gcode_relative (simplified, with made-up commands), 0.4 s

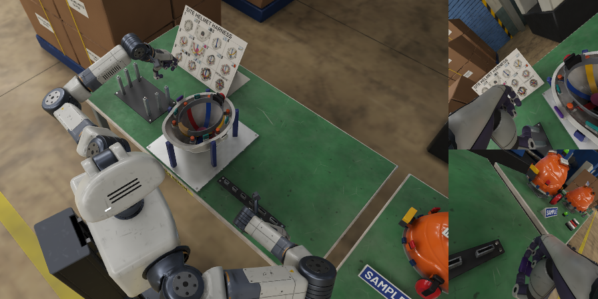R 455 -124 796, 3 4 -100, 74 -68 0, 18, tips 17 24 106, 17 69 107, 6 45 64, -10 41 57, -22 42 52. L 420 600 1050, 0 0 -100, -97 -23 0, 27, tips 16 -18 106, 16 -76 108, 6 -44 74, -10 -40 66, -22 -39 60. Base. Camera 44 -451 2113, 29 48 -83, 85 -53 0

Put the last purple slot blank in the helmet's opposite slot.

T1 G91 G1 X5.4 Y56.9 Z41.8 A9.4 B-8.5 C7.5 S14.0
T2 G91 G1 X-0.2 Y-0.3 Z0.2 A0.0 B0.0 C0.0 S26.6
